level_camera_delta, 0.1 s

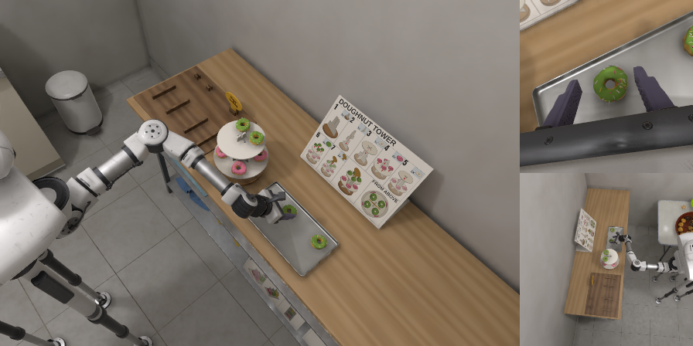R 163 1185 627, 68 65 33, 43 1 -90, 68. Base. Camera 1247, 5 84 54, 100 -6 0

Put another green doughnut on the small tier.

R505507503 B500500500
